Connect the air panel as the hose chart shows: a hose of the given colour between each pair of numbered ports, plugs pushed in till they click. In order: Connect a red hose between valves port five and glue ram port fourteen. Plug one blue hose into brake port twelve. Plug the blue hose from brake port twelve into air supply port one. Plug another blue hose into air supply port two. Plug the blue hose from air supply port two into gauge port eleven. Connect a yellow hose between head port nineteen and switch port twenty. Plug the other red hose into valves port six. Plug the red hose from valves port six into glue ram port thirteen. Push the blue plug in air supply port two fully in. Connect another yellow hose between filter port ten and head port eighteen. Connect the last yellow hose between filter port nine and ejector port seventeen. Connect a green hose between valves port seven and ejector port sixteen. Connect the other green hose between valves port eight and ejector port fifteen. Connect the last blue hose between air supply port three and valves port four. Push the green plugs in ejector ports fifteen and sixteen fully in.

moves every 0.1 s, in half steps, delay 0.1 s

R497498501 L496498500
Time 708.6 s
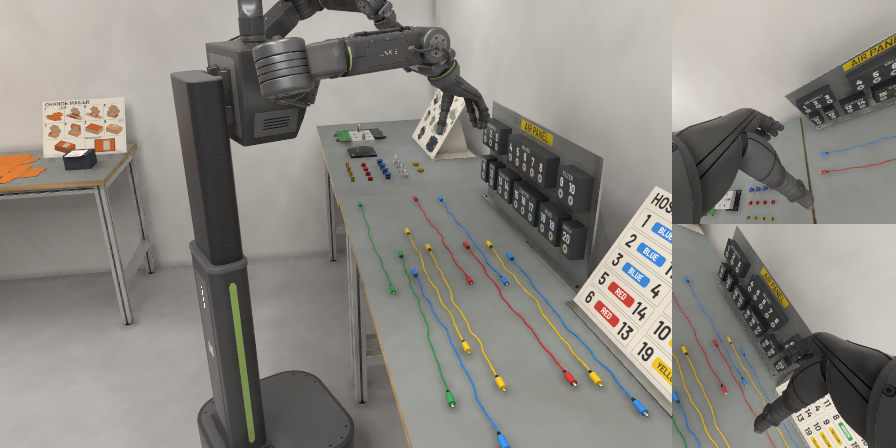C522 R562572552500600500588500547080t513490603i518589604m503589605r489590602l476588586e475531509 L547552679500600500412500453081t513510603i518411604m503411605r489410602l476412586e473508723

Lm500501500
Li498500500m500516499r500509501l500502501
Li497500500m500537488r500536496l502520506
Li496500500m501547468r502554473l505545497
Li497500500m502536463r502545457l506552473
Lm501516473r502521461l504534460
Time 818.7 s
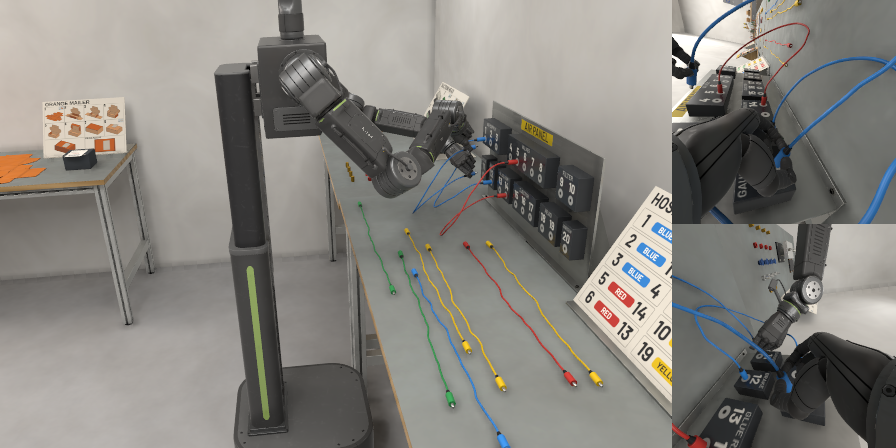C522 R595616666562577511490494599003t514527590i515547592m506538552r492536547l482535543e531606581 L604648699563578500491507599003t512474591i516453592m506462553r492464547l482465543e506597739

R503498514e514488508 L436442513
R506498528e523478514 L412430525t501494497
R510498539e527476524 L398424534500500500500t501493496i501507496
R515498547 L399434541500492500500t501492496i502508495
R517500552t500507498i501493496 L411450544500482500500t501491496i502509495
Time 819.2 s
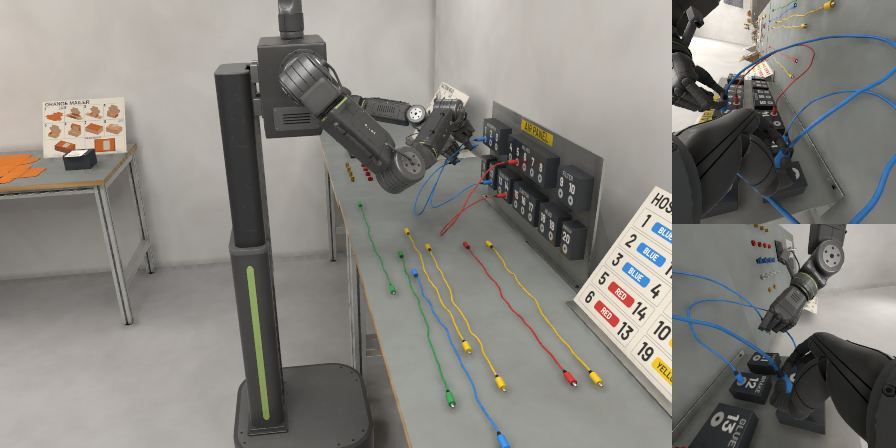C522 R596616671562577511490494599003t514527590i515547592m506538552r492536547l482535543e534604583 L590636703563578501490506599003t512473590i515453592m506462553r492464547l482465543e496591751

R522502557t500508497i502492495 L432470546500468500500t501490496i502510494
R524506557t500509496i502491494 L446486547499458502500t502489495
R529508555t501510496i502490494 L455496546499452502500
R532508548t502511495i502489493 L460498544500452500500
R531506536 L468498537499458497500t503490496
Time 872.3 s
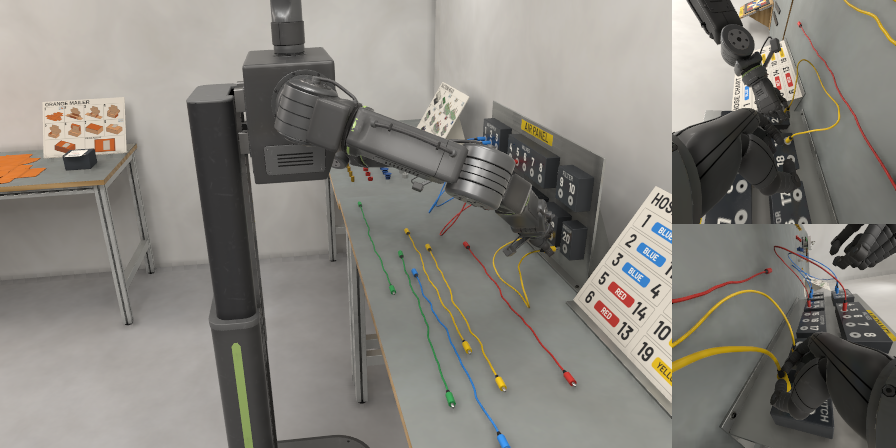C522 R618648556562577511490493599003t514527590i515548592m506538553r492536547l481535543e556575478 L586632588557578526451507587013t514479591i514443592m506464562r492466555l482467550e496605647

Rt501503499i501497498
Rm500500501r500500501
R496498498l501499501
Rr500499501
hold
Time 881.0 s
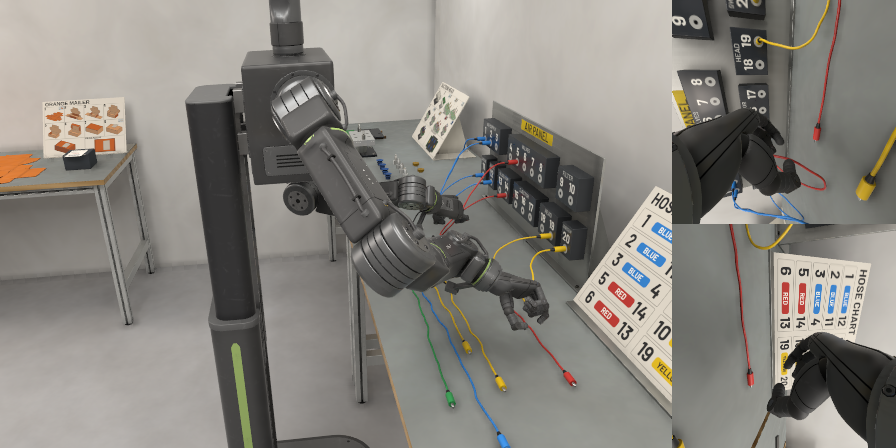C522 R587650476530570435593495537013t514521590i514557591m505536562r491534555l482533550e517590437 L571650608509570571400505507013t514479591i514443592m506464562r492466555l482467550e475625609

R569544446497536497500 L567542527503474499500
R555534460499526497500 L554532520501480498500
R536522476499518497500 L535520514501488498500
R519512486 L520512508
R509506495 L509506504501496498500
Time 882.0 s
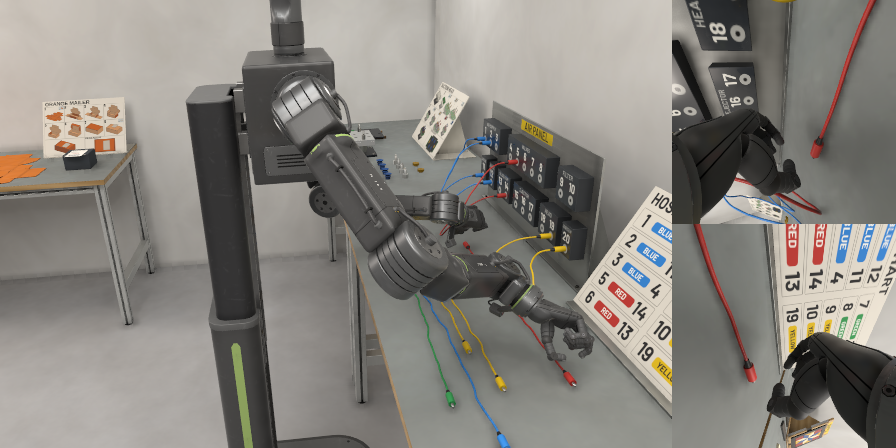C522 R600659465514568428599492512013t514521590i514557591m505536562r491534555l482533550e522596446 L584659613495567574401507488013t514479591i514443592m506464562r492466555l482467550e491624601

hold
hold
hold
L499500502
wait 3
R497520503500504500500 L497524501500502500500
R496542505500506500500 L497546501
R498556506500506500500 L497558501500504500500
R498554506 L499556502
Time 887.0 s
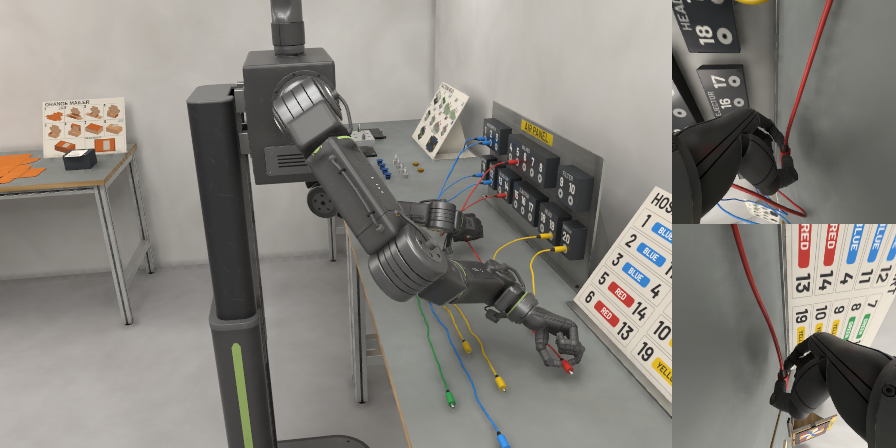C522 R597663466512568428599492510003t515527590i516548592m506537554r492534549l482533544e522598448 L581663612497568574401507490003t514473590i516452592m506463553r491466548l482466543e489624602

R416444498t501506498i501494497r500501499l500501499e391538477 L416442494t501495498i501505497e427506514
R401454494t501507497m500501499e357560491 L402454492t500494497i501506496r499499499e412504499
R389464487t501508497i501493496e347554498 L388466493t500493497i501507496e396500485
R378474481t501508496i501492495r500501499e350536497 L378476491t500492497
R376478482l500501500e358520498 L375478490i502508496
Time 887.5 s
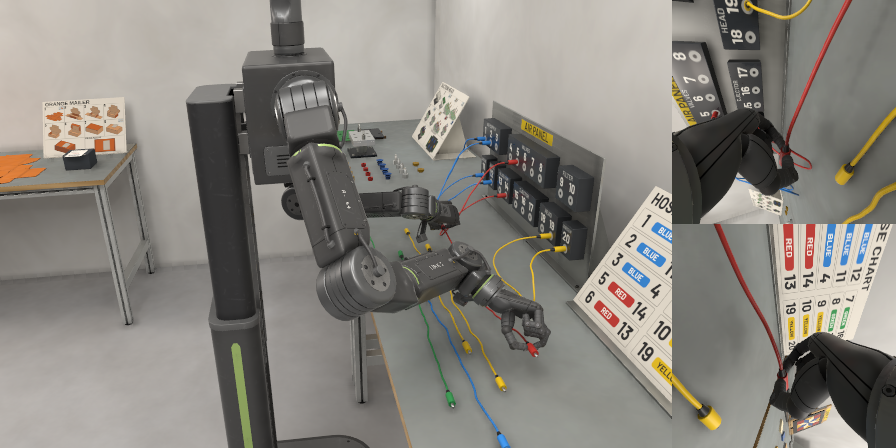C522 R582654467512569429599493510003t515527590i516548592m506538553r492535548l482534543e503603443 L566654611498568573401507490003t515473590i515452592m506463553r491465547l482465543e473626602

R379470489t501509496i501491495e361512506 L381468486t501492496r500499500e384478472
R386454499e366508516 L390454483e390472462
R401440505e374508528 L405442478e401468440
R417436507e389506534 L422436479e419470443
R444450505e423506531 L448452485
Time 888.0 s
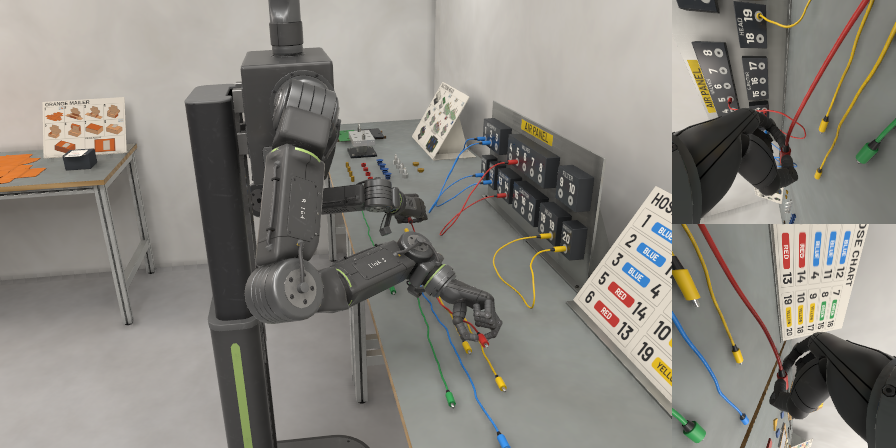C522 R557646465513569429599492510003t515527590i517548592m506538553r492536547l482535543e475606443 L542646607498568573401507490003t514473590i517452592m506463553r491464547l482465543e451622597

L473472493
hold
Rt500508497i500492496 Lt501495498i499506497r500500499l500500499
Rt500505498i500495498 Lt501497499i499504498
R497498501498502499500m500500501 Lr500500501l500500501
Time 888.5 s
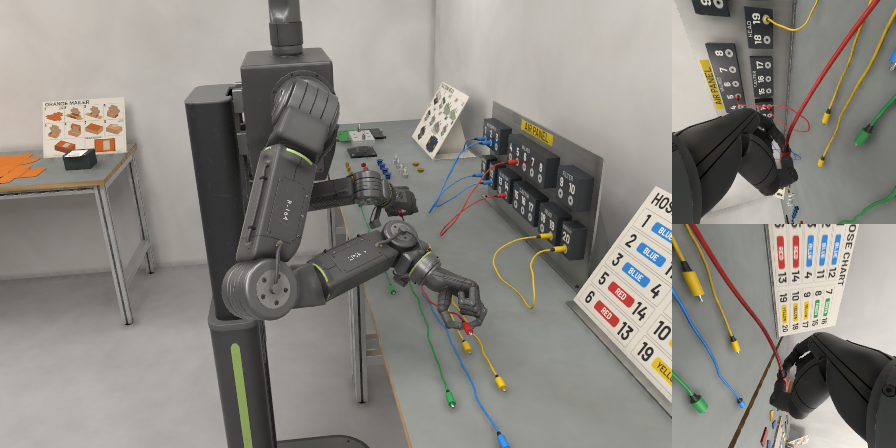C522 R552641465512568428599492510003t514527590i515548592m506538553r492536547l482535543e466607447 L537641605497568574401507490003t514473590i516452592m506463553r491464547l482465543e444619592

Rr500500501l501499501 Lm500500501
Rm500499502
R499500502
hold
hold
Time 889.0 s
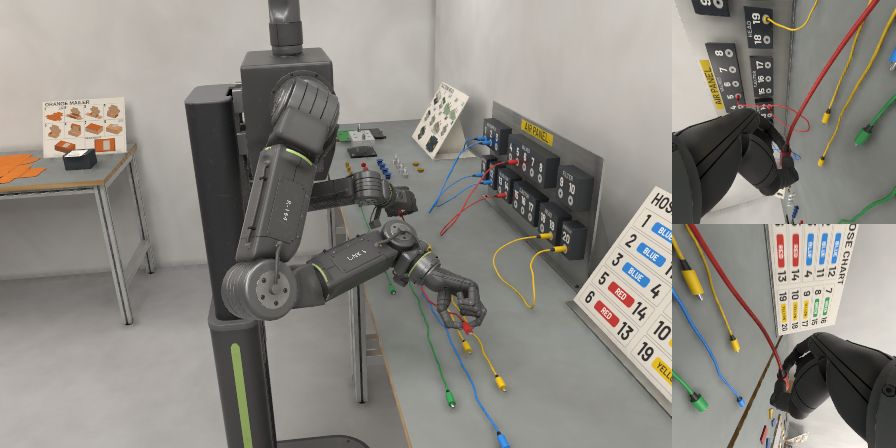C522 R552641465512568427599492509003t514527590i516548592m506537554r492536548l482534544e466607447 L537641605497567574401507490004t515474590i515452592m506463554r491464548l482465544e444619592

R501500503
R501500503
hold
R501500503
L502500501
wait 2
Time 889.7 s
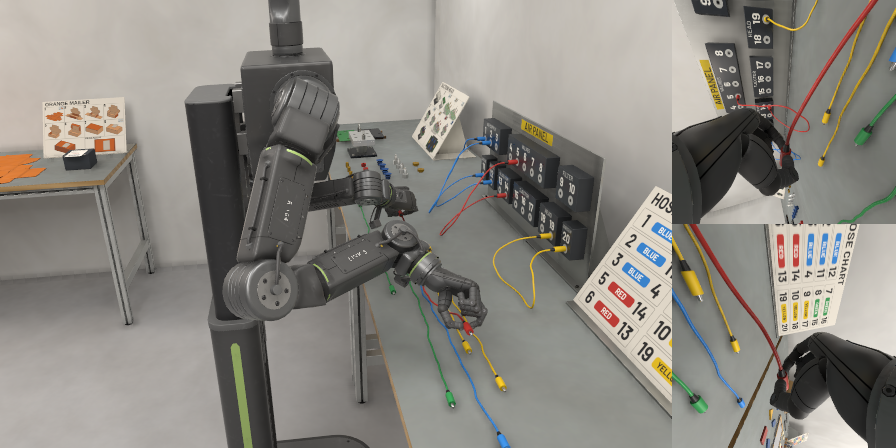C522 R552641466512568427599492509003t514527590i516548592m506537555r492536548l482534544e466607448 L537641605497567574401507490004t515474590i515452592m506463554r491464548l482465544e444619592

L499500502
B500503500
B501513500
B503528500
B504542500
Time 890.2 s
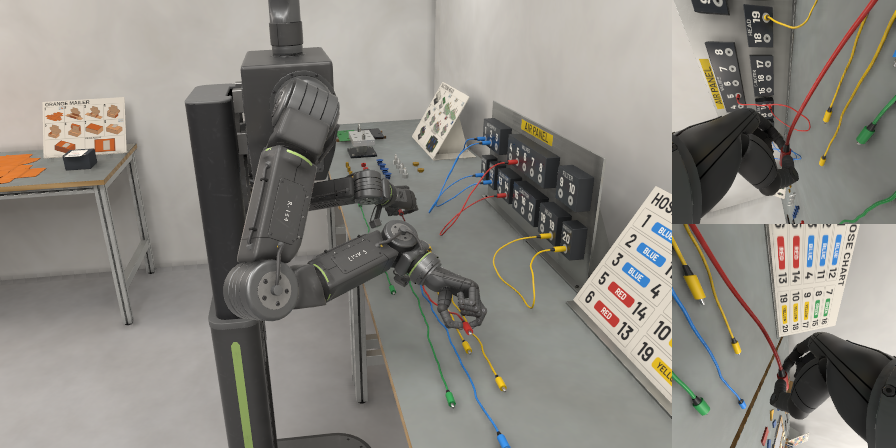C522 R552642468512568428599492509003t514527590i516548592m506537555r492536548l482534544e466607450 L537641607497567574401507490004t515474590i515452592m506463554r491464548l482465544e444619594

B504552500
R501496509 B505558500
B505561500
B505559500
B504553500
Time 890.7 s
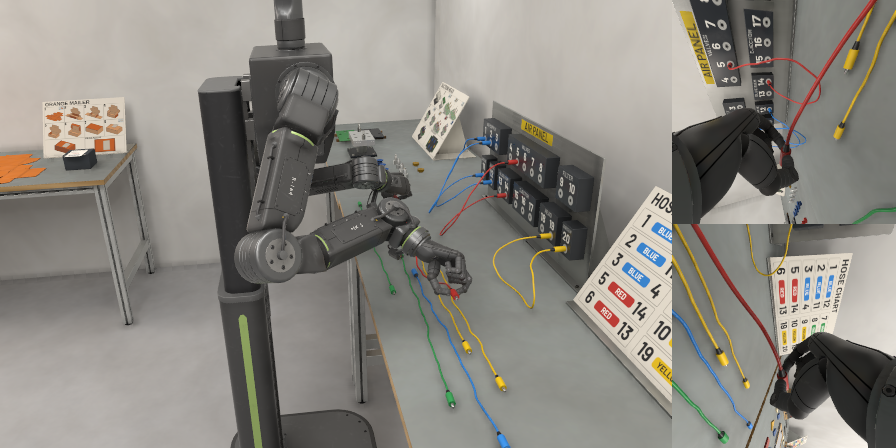C522 R552641498512568427599492509003t514527590i516548592m506537555r492536548l482534544e466607477 L537641638497568574401507490004t515474590i515452592m506463554r491464548l482465544e444619621

B504544500
B503531500
B502517500
hold
hold
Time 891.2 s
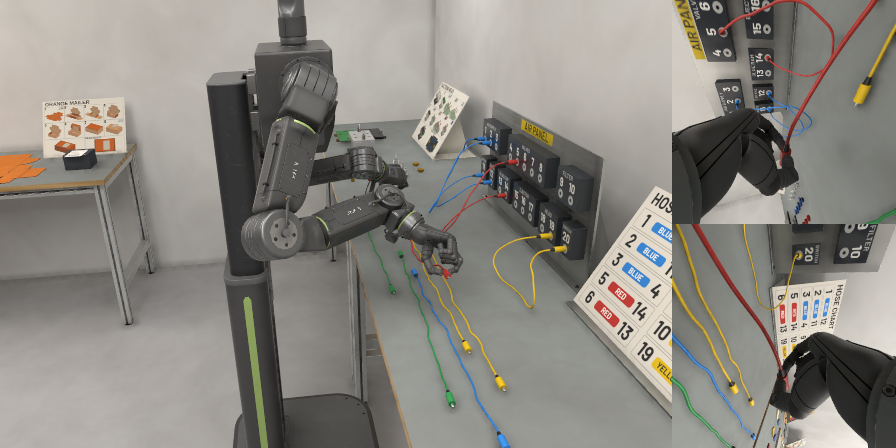C522 R552641516512567427599492509003t514527590i516548592m506537555r492536548l482534544e465607497 L537641656497568573401507490004t515474590i515452592m506463554r491464548l482465544e444619641

Lt499496499m500500501r500501500l501501500
hold
hold
hold
hold
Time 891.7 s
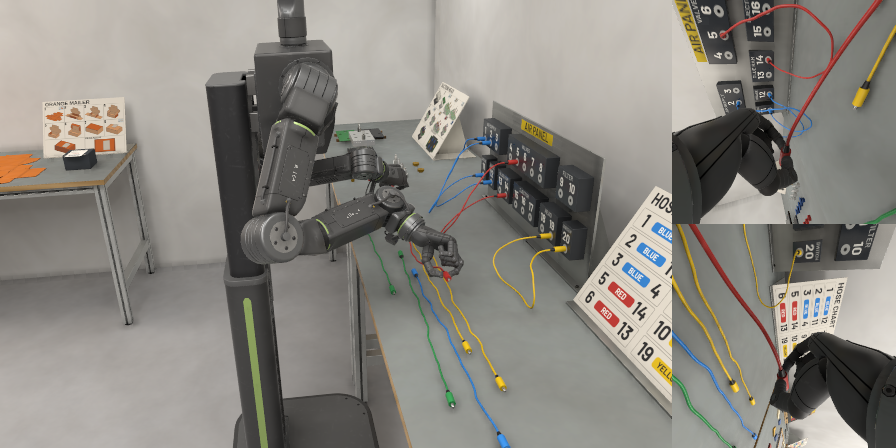C522 R552641515512568427599492509003t514527590i516548592m506537555r492536548l482534544e465607497 L537641655497567574401507490004t513474590i515452592m506463555r491465548l482466544e444619641

hold
hold
hold
hold
R504496517500494500500e495508513 L505500504500506500500
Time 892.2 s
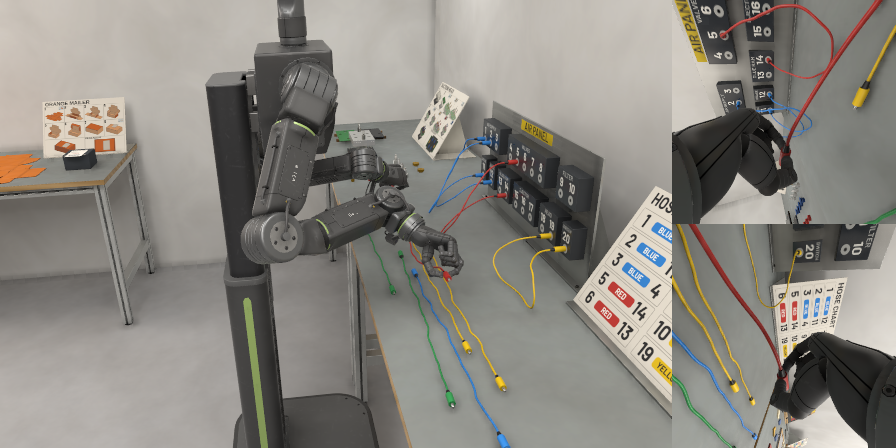C522 R552641515512568427599492509003t514527590i516548592m506537555r492536548l482534544e465607497 L537641655497567574401507490004t513474590i515452592m506463555r491465548l482466544e444619641

R511492532500486500500t500504498r500499501e491518529 L512498503499514502500
R523486559501474503500e488532551 L524498505497526501500
R534482581503464503500e490542572 L532496507497536503500
R543478600503456503500e498546579 L540496508495544502500
R549476608503452503500t500506498i500494497r500501499e518540561 L544494509495548502500t501496498e522504593
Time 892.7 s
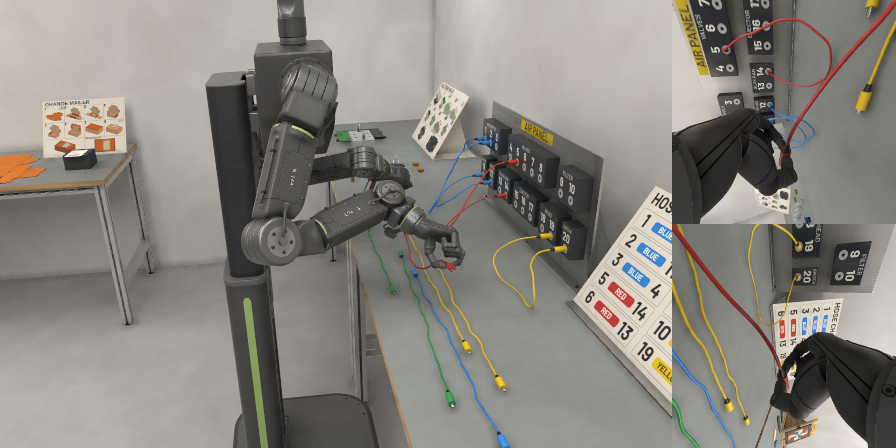C522 R555640522519568429598494520003t514526590i516547592m506537555r492535549l482534544e464611504 L540641655505568573400506501004t513474590i515452592m506463555r491465548l482466544e444620646

R550474611502450501500i501494496m500501499 L546496508495550502500t501495497i501505497m500500499e529500605
R550472611504450502500t501507498i501493496l500501499 L546494508497550503500t501494497i501506497r500499499l500499499
R547468612503450503500t501508497i501492495r499500499 L547494506497550503500t501493497m500500498
R545464611503450503500t501509496i501491495m500500499 L547494506496550505500t501492497i502507496
R540460609503448503500t501510496 L546494508494552504500i502508495
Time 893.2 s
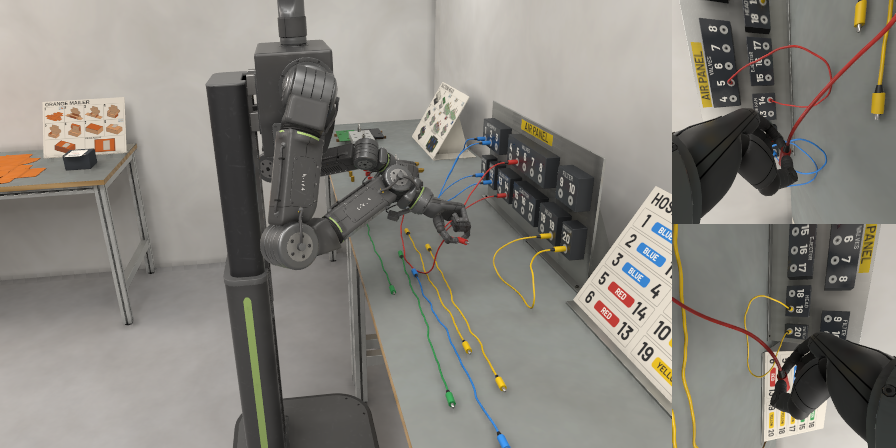C522 R566634546540570441585495553003t514526591i515547592m506538554r492536548l482535543e472618512 L551640656528570565407504536003t514473590i515452592m506463553r491464548l482465543e450620664

R538456608505448504500 L546494508494552504500t501492496r500500499
R532454606505448504500r500501499 L546494510495552502500t501491496i501509495
R530450605505448504500i502491494 L546494510495550502500
R529450605505448504500 L548494509495550502500
R529452605505448504500 L548494509494550504500
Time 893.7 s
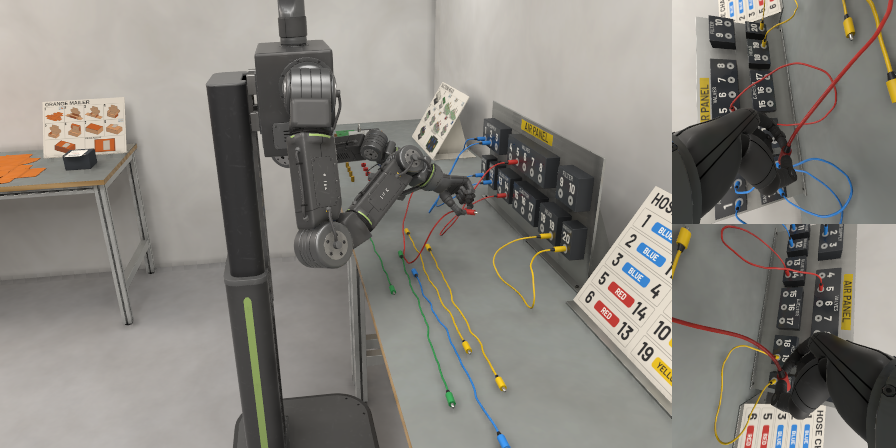C522 R574626568556572459562496578003t513527591i515547592m506538553r491536547l482535543e488620515 L561639657547573550425503566002t513473590i518453592m506463553r492464547l482465543e459614686

R531454603503448503500e609484514 L548494509494550504500
R535456605503450503500e611478519 L547494511494550504500
R537458604503450503500e610474528 L547494511494550504500
R541462605504450506500e604472536 L550494510494550504500
R545466602504450506500e599470543 L554498511494550504500
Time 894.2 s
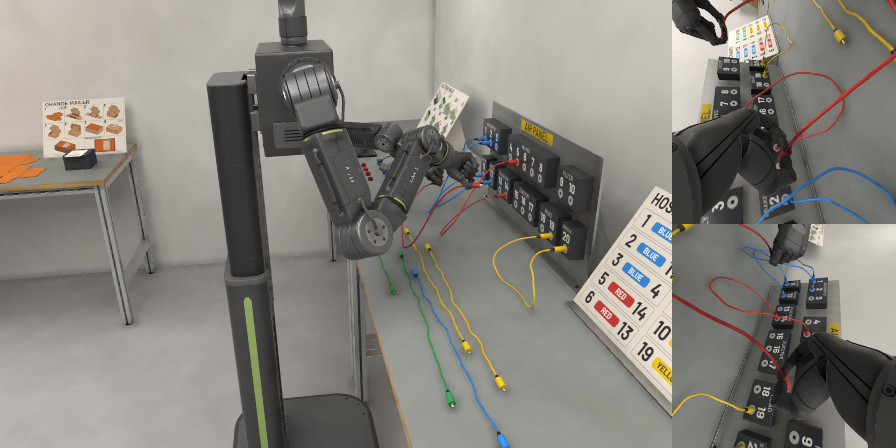C522 R581617590564574481533496594003t513527591i515547592m506538553r491536547l482535543e509618520 L572638658559575529452504587002t513473590i518453592m506463553r492464547l482465543e472601704

R552472599505452504500 L564502513495546502500
R567486590505456504500 L583514514497542503500t503491496
R581502581505460504500 L602526514497536503500
R593514573503466503500 L618534512497532501500e612508459
R596518565504470502500 L623536507497528501500
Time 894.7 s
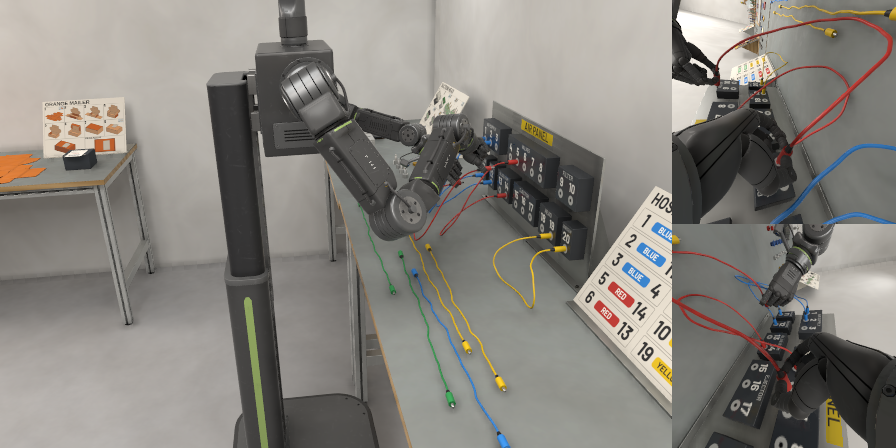C522 R594615610564577502503495600003t513527591i515547592m506538553r491536547l482535543e527611529 L587642660562578509479505598002t513473590i518453592m506463553r492464547l482465543e491589712

R590518554504478502500 L610532502497522501500
R578514543504486502500e559452535 L590528498498516499500
R558510528e547460523 L562520495498508499500
R537506515 L538514496
R521504506 L520506498
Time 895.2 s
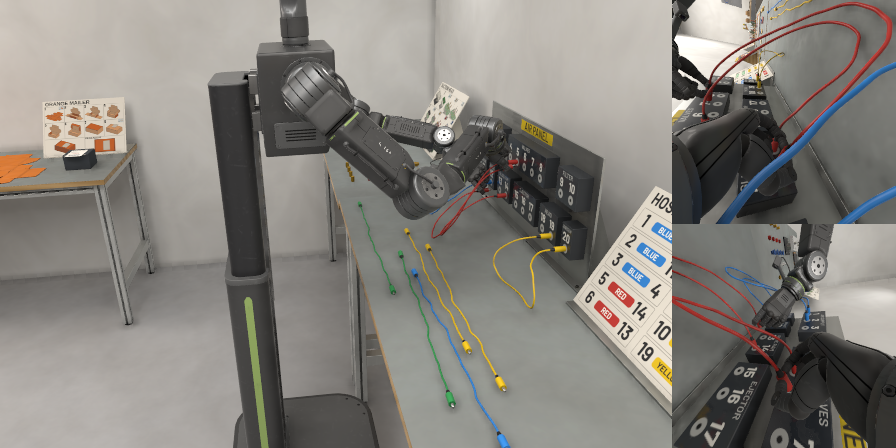C522 R609618620563577510491494599003t513527591i515547592m506538553r491536547l482535543e539603537 L606648661563578500492506599002t513473590i518453592m506463553r492464547l482465543e509594700

R512500503501500498500t502508497i502492496 L512504498t503492497i499507497
Rt502505498i501495497 Lt503495498i498505498
R503500499 Lt503496498i499504498
Rt501504498m500500501r500499501l500499501 Li500504498m500500501r500500501l500500501
Lt501495498
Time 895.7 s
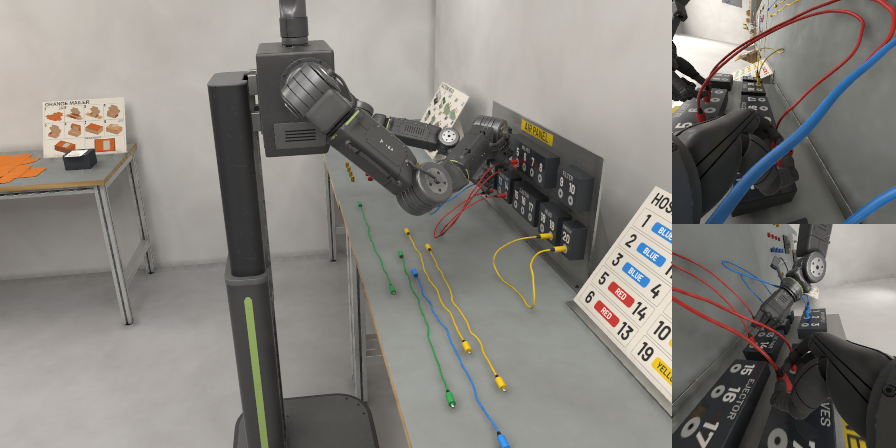C522 R612618621563577511491494599003t514527591i516548592m506538553r491536547l482535543e542601539 L609649660563578500492507599003t515473591i515453592m506463553r492464547l482465543e512595697

hold
hold
hold
hold
R495498496 L495496496
hold
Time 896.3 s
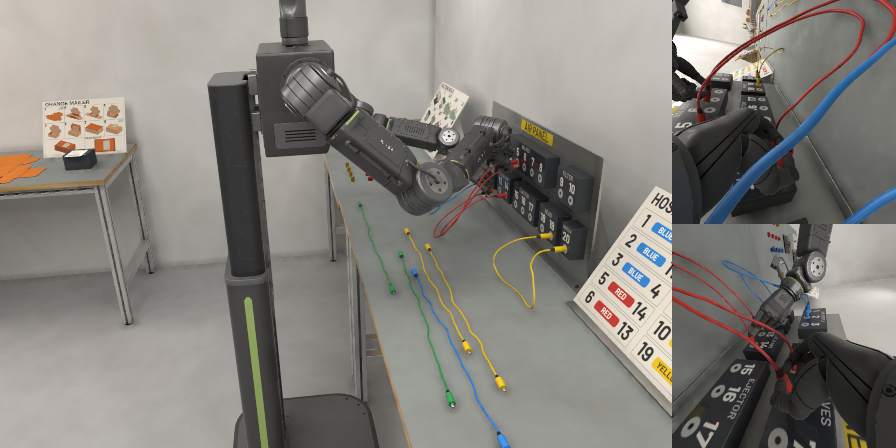C522 R612619621563577511491494599003t514526590i516547592m506538554r491535548l482534544e542601539 L609649660563578500492506599003t516474591i515453592m506463554r492464548l482465544e512595697

R495496496
hold
R497498497
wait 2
R508502501500500506500
R516506502499500513500
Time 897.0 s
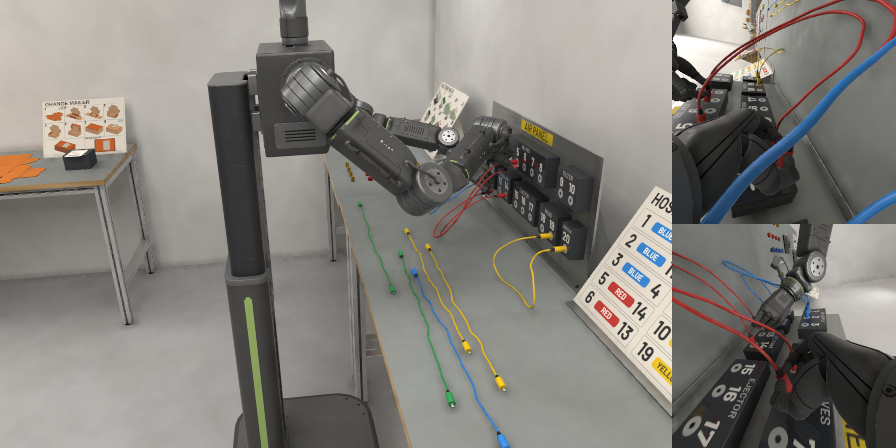C522 R612619621563577511491494599003t514526590i516547592m506538554r491535548l482534544e541601538 L609649660563578500492506599003t516474591i515453592m506463554r492464548l482465544e511595698

R520504504499500513500
R516502502
R513498501 Lt499495497m500500501r500500501l501501500
R509498499
R505496498
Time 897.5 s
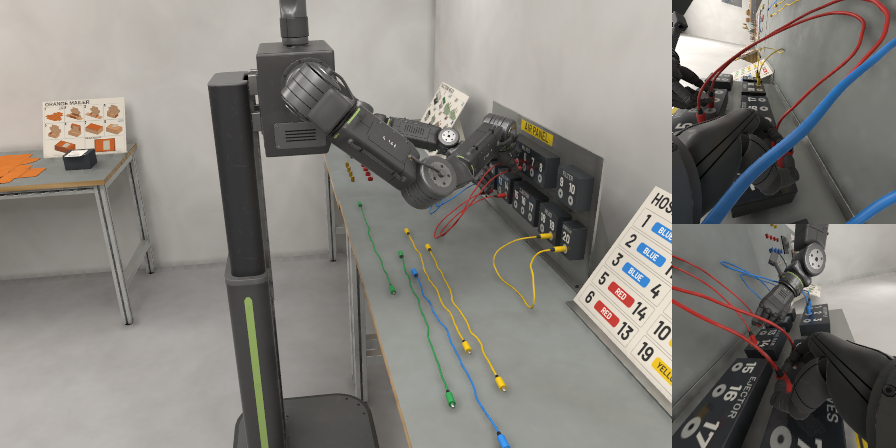C522 R616620622558581510491494599003t514526590i516547592m506538554r491535548l482534544e544598541 L609649660563578500492506599003t515474591i515453592m506463554r492464549l482465544e511595698

Rm500500501r500500501
Ri501496498
Rt500506498i501495497
Rt500507498i501494497m500500499r500501499
Rt500507497i501493496l500501499
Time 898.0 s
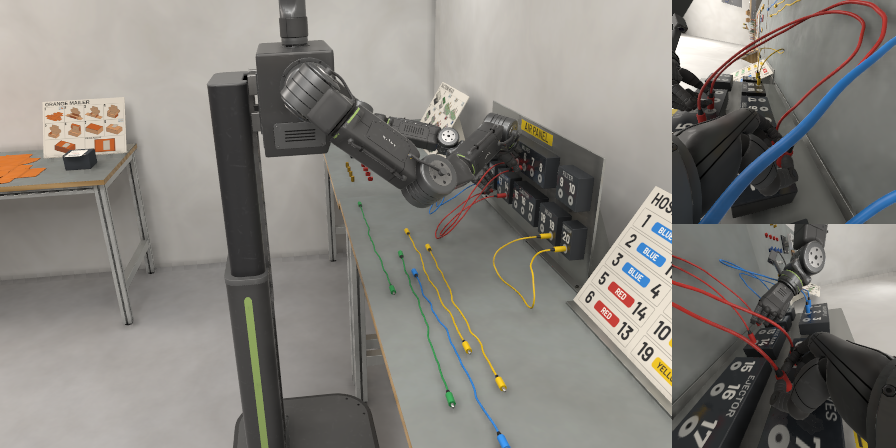C522 R616619622558581510491494599003t514527590i516547592m506538555r491535549l482534544e544598542 L609649660563578500492506599003t514474590i515452592m506463555r492464549l482466544e511595698

Rt501510496i502491495
Rt502516491i503485490l501500500
Rt502519489i503483488
Rt502517491i501485490
Rt503519489i503483487m500500499r500500499l500500499
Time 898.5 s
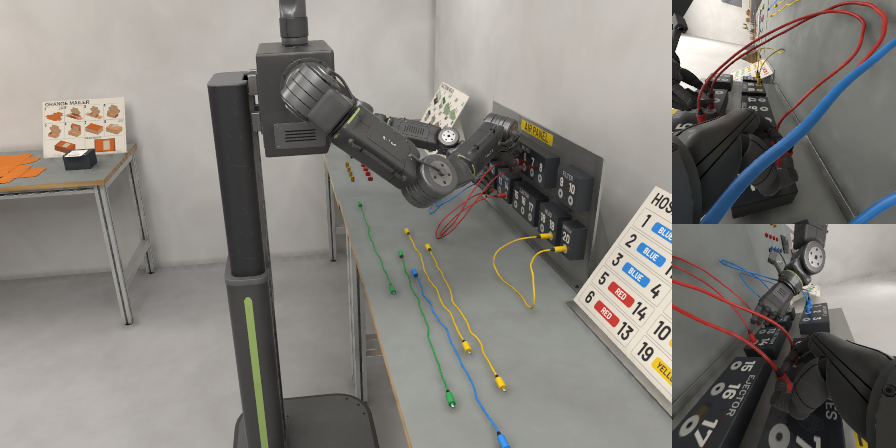C522 R616620622558581510491494599003t514527590i516547592m506538554r491536548l482535543e544598542 L609649660563578500492506599003t514474590i515452592m506463555r492464549l482466544e511595698

Rt503521487i504481485
Rt504522486i505480484
R499494497
R501490498
R503490497
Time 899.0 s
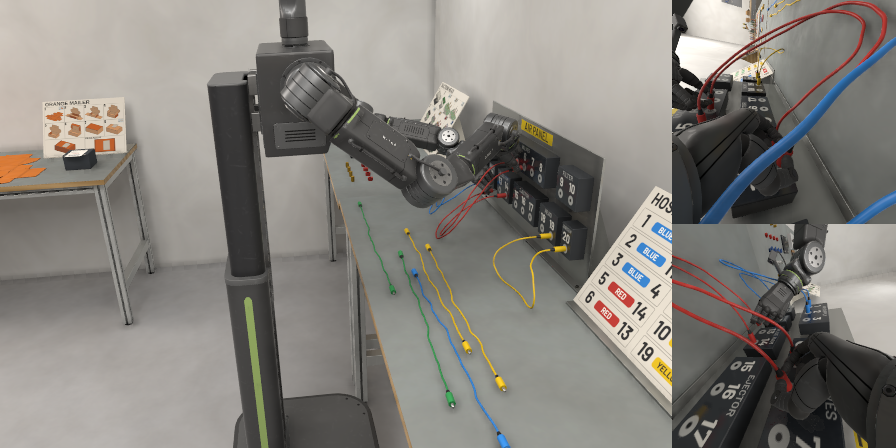C522 R616619622558581510491494599002t514527591i516547592m506538553r492536547l482535542e544598542 L609649660563578500492506599003t514474590i515452592m506463555r492464549l482466544e511595698

R506492496
R509494495
R510496496
R513496495
R513496495
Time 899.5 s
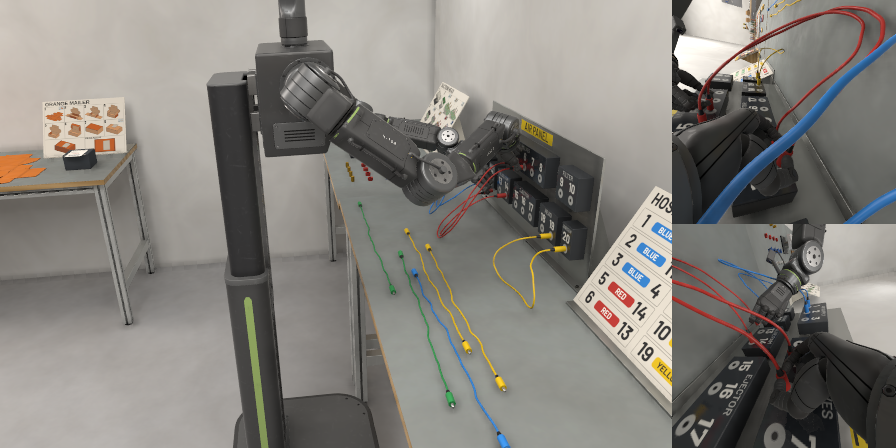C522 R617619622558581510491494599002t515527591i516547592m506538553r492536547l482535542e545597542 L609649660563578500492507599003t514474590i515452592m506463555r492464549l482466544e511595698

R516496493
R516498493
R517498494
R516498493
hold
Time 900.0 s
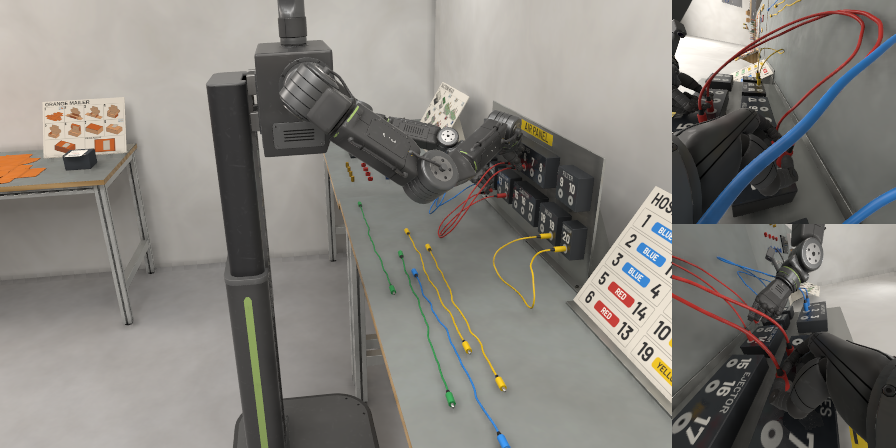C522 R618618622558581511491494599003t516527591i516548592m506538553r492536547l482535542e546596543 L608649660563578500492507599003t514474590i515452592m506463555r492464549l482466544e512595697

Rt500521486
R505500493t501521486
R498500495
R496500494
hold
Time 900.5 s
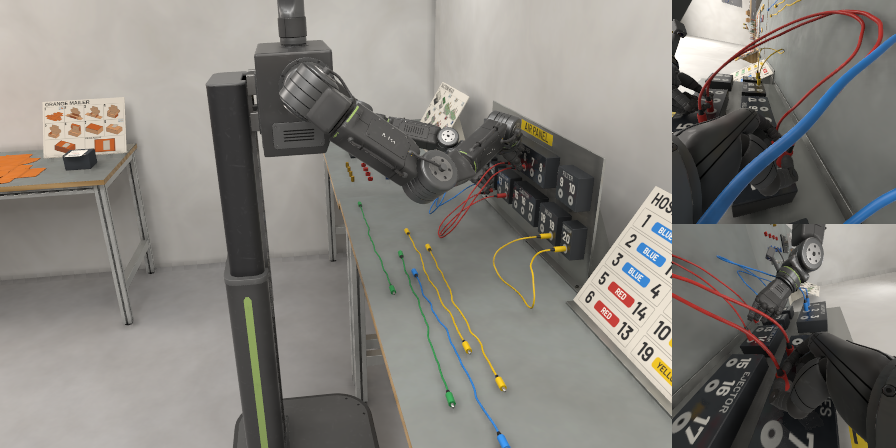C522 R618618622558580511491494599003t516527591i516548592m506538553r492536547l482535542e546596543 L609649660563578500492507599003t514474590i515452592m506463555r492464549l482466544e512595697

hold
R498498495
hold
hold
L476494496
L450490495
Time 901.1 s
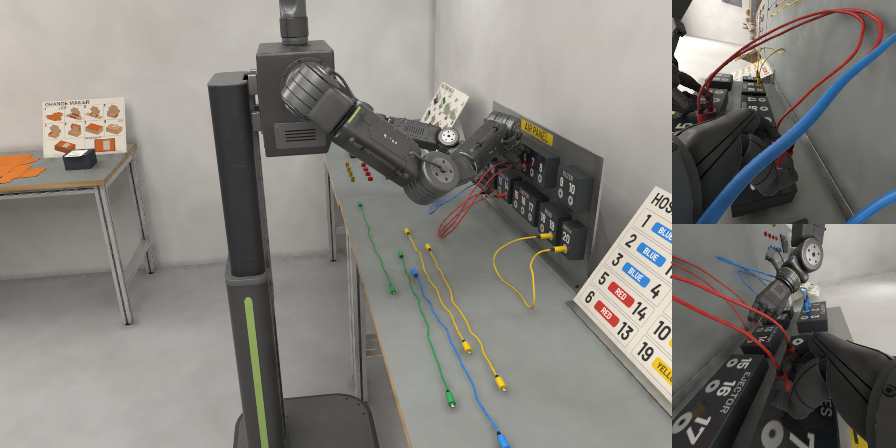C522 R618618622558581511491494599003t515527591i515548593m506538553r492536547l482535542e545596542 L609649660563578500492507599003t514474590i515452592m506463555r492464549l482466544e511595698

L421486492
L406486492t500495499i501505497
L404492508501490498500t500494498i501506496m500500499r500500499
L411500528501480498500t500493498i501507496l500499499e428464555
L420508554503466497500t501492497r500500498e427460552
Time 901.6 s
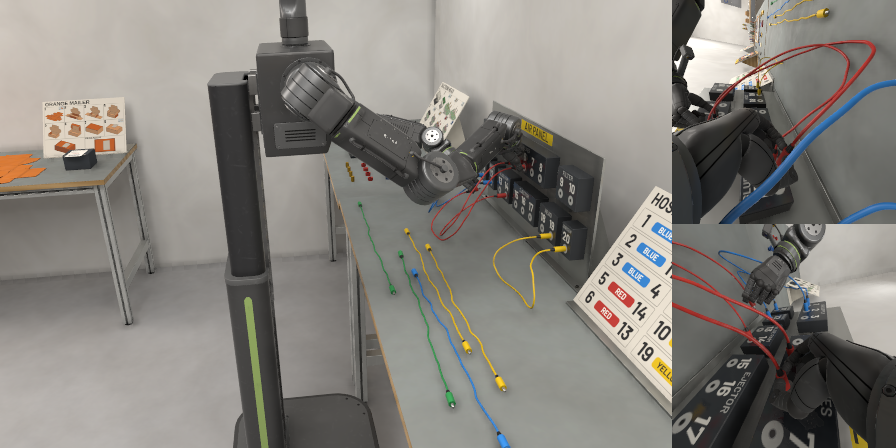C522 R618618622558581511491494599003t515527591i515548593m506538553r492536547l482535542e545596542 L596647660563578502490506599003t514474590i515453592m506463554r492464549l482466544e500593706

L428514570504458495500t501491496i502508495m500500499
L433518580502454494500t502490496i502510495
L436516582503452493500
L438516583503450493500
L438518587505448493500
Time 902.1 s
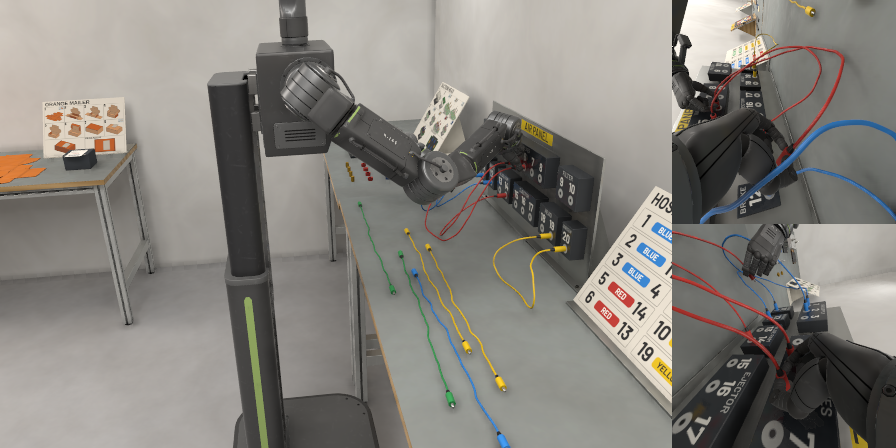C522 R618618622558581511491494599003t515527591i515548593m506538553r492536547l482535542e545596542 L583650673562576518467505594003t514473591i516453592m506463553r492464547l482465543e484588714

L438520594505446493500
L437520597507446494500
L437520597507446492500
L437522597507444492500e403568415
L437522597507444494500e416568405
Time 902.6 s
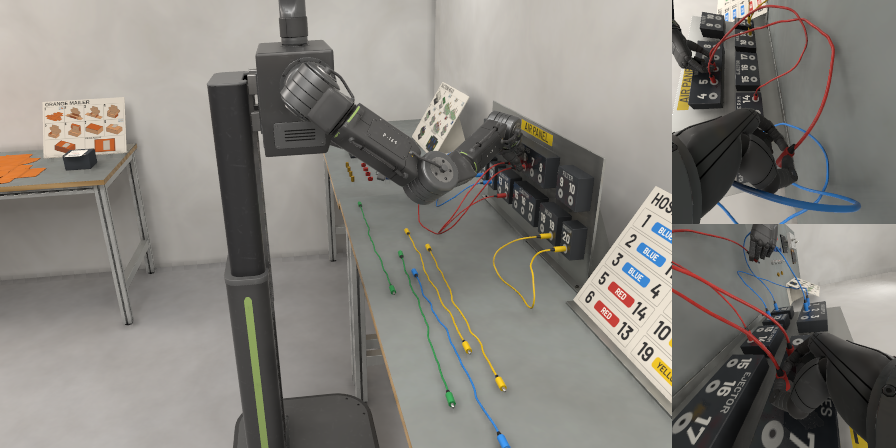C522 R618618622558581511491494599003t515527591i515548593m506538553r492536547l482535542e545596542 L570653693555572542435505576003t514473591i516453593m506463553r492464547l482465543e463597707

L437524597507444494500e430564402
L440528590506448496500e450558406
L447534578506456496500
L462546549505470498500t502489495i502510494
L479556526503482499500
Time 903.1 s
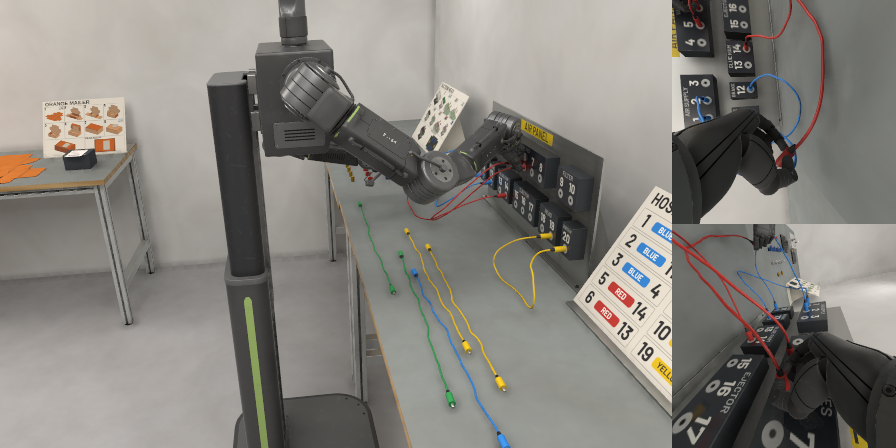C522 R618618622558581511491494599003t515527591i515548593m506538553r492536547l482535542e545596542 L558658712540569561413507550003t514473591i516454592m506463553r492464547l482465543e450608691

L491554507
L496544500t502490496i502509495
L497530497t501491496i502508496
L497520497t501494497i501505497
L499512497
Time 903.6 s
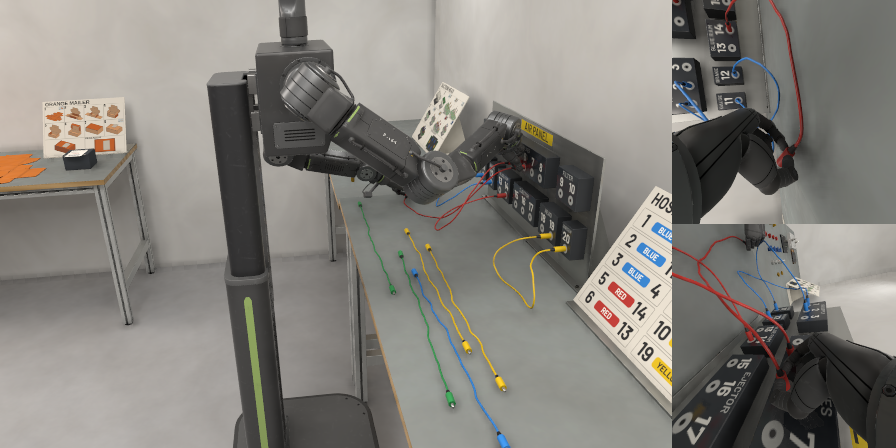C522 R618618622558581510491494599003t515527591i515548593m506538553r492536547l482535542e545596542 L555668716535568564410507543002t514473591i517454593m506463553r492464547l482465543e451613684

L499506497m500500501r500500501l500500501
hold
Lt501493497i501506497
Lt501492497i501507496
Lt501491497i501508496m500500499r500500499l500500499
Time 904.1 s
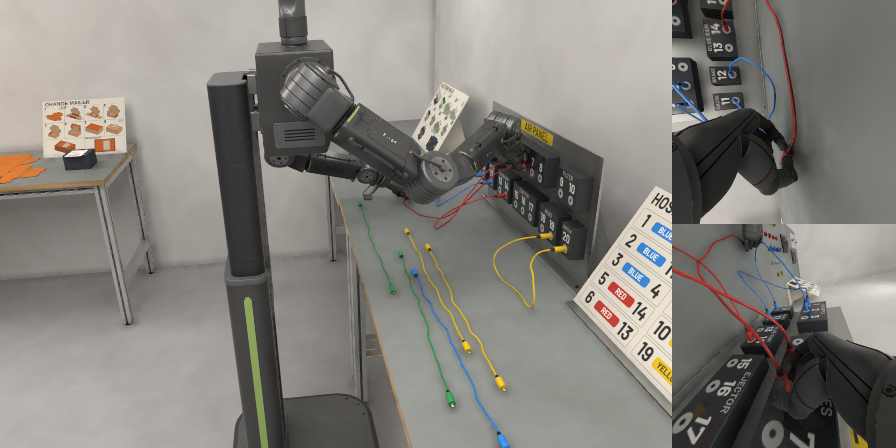C522 R618618622558581510491494599003t515527591i515548593m506538553r492536547l482535542e545596543 L555669716535568564410507543003t514473591i516454592m506463554r492464548l482465544e451613684

Lt502490496i501509495
Rt503521486 Lt502493497i501506496m500500501r500500501l500501500
Lt501499498i500497498m500500505r500500503l500500501
Lt501504501i499491499r500501506l501502505
Lt501506500i499489500m500500505r500501503
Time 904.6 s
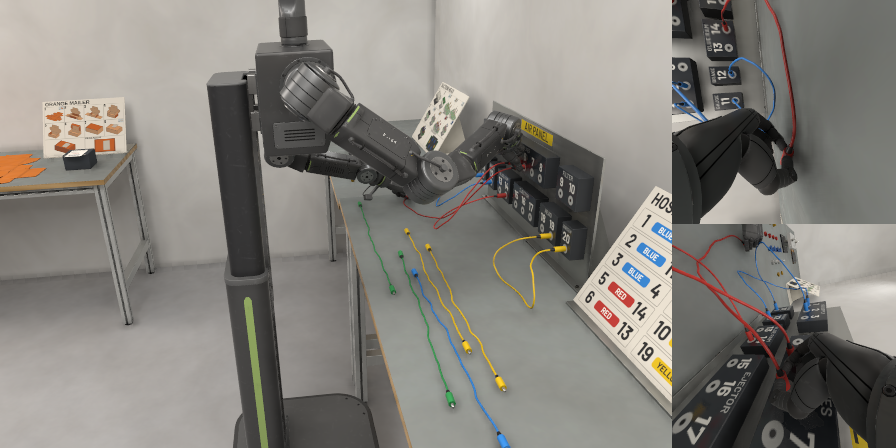C522 R618618622558581510491494599003t515527591i515548593m506538553r492536547l482535542e545596543 L555669716535568564410507543003t513473591i515453592m506463555r492464549l481465543e451613684

Li499491500m499500505r500500502l500501503
Li499496500r500500502l500500501
Ll500500501
Ll501501502
Li500501500r500500501l500500501
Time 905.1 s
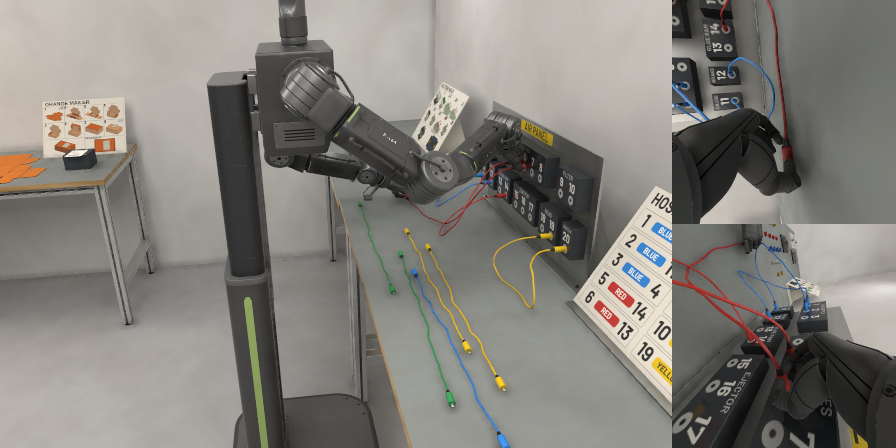C522 R618618622558581510491494599003t515527591i515548593m506538553r492536547l482535542e545596542 L555670715535568564410506543014t514479591i514442591m505463562r492465553l482467548e451613684

Ll500500501
L499492497r500501501l500500501
L499484497
L499468497
L497456497
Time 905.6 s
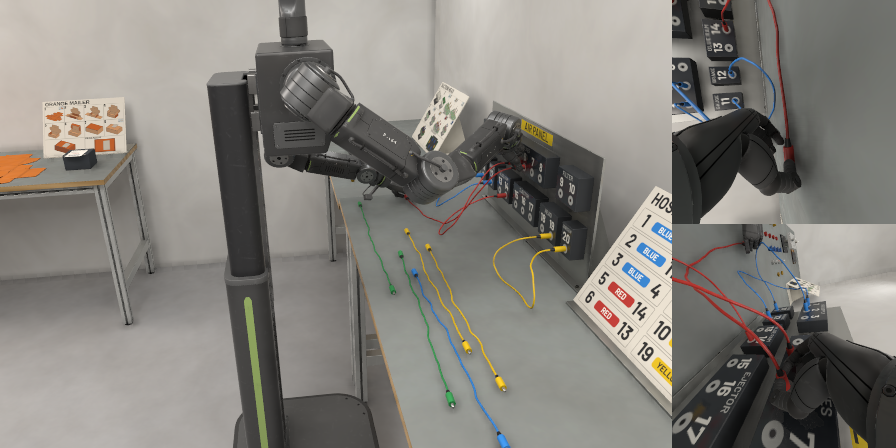C522 R618618622558581510491494599003t515527591i515548593m506538553r492536547l482535542e545596542 L555669715535568564410506543014t514479591i514442591m505463562r492466555l482468550e451613684

L499448497
L499448497
L499456497
L499470497
L499482497
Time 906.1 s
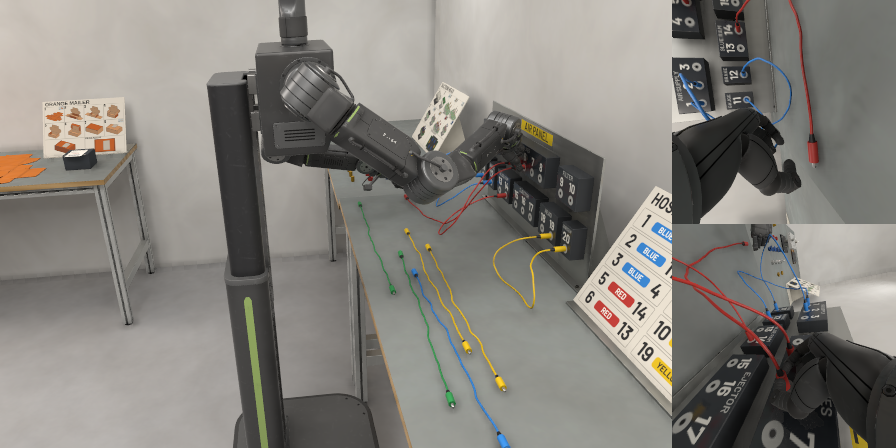C522 R618618622558581510491494599003t515527591i515548593m506538553r492536547l482535542e545596542 L555660715535568564410506543014t514479591i514442591m505463562r492466555l482468550e449610686

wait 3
Rt503519489i504482486
Rt501508496i501491495
Rt500499500i500500501
Ri500501500
Rt500498500i500502500
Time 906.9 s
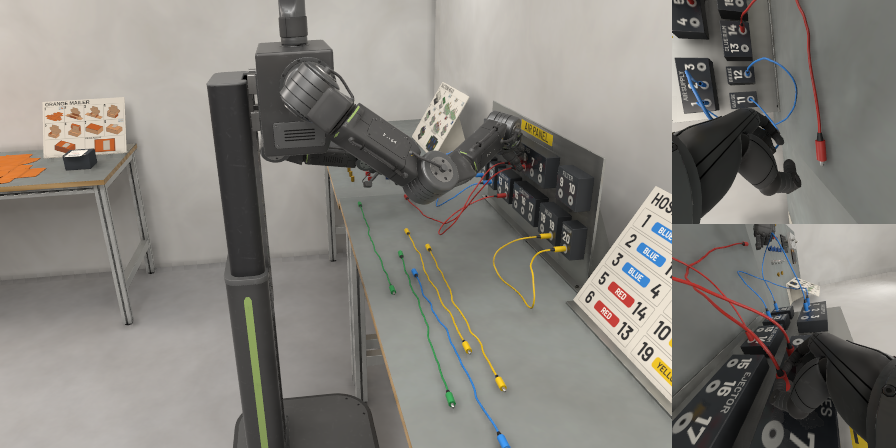C522 R618618622558581510491494599003t515527591i515548593m506538553r492536547l482535542e545596542 L555658715535568564410506543014t514479591i514442591m505463562r492466555l482468550e448610687

Rt500497500i500502499
Rt500495500i500505499
Rt499494500i499510498m500499504r500500501l500499503
Rt499497500i499508499m500498506r500498505l501498504
Ri499504500m500499506r500499504l500498507
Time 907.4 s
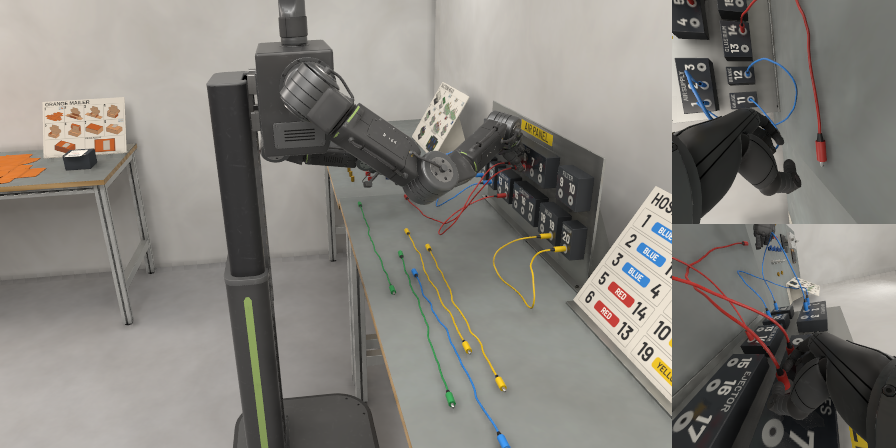C522 R618618622558581510491494599009t515523591i515553592m506538553r492536547l482535542e545596542 L555658715535568564410506543014t514479591i514442591m505463562r492466555l482468550e448610687

Rt500501500i500499500m500500505r500497504l500499506
R494492498m500501504r500499504l500499506
R486484497i500499500l500501505
R469472487r500501503l500501504
R447462476500504500500l500501501
